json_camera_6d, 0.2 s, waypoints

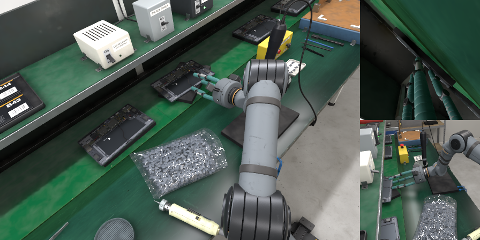R 78 -159 962, -58 -36 73, 26 76 59, 50. Camera 1419, -13 -66 -74
{"arm": {"position": [0.078, -0.159, 0.962], "rotation": [0.772, -0.532, 0.347, 0.262, 0.765, 0.589], "gripper": 0.050}}

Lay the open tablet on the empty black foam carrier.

{"arm": {"position": [0.092, -0.157, 0.933], "rotation": [0.771, -0.537, 0.342, 0.270, 0.762, 0.589], "gripper": 0.080}}
